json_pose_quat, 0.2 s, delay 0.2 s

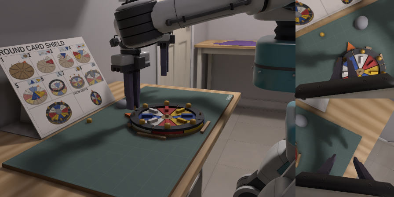R 539 -291 104, -1 0 -100, 27 -96 0, 71. L 489 105 73, -1 0 -100, -25 -97 0, 16. Base. Camera 66 874 359, 42 -86 -29, -90 -43 -2
{"right": {"position": [0.539, -0.291, 0.104], "rotation": [0.000, 0.991, 0.137, -0.003], "gripper": 0.071}, "left": {"position": [0.489, 0.105, 0.073], "rotation": [0.000, 0.992, -0.125, -0.003], "gripper": 0.016}, "base": [0.000, 0.000, 0.000]}

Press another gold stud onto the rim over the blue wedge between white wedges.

{"left": {"position": [0.487, 0.104, 0.068], "rotation": [0.002, 0.992, -0.124, -0.005], "gripper": 0.000}}
